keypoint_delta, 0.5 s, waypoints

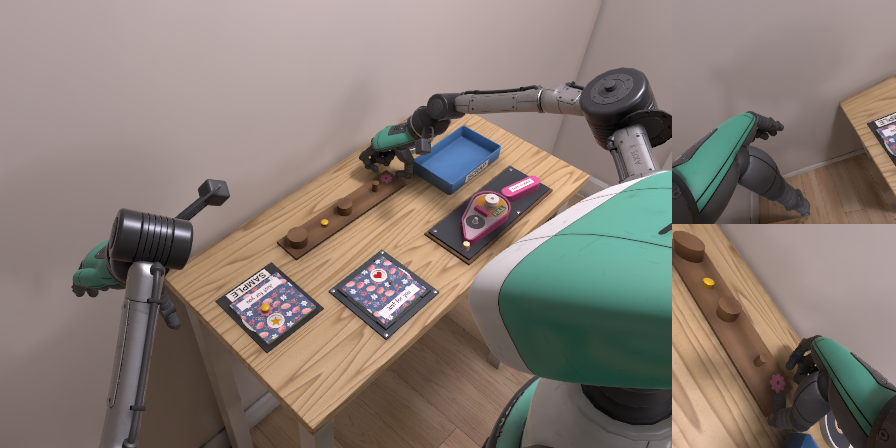R 103 864 954, 0 100 0, -94 0 35, 22, tips 17 21 107, 17 72 108, 6 44 74, -10 40 67, -21 39 60. L -256 618 450, 0 100 0, 81 0 -58, 96, tips 15 12 123, 21 -106 124, 4 -106 125, -13 -107 122, -28 -104 102. Base. Camera 1682, -1 73 68, 100 1 0

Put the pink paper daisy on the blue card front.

R500515501504499498495499501t500501500i500499500m500499500r500500500l500500500 L500500500 B500500500
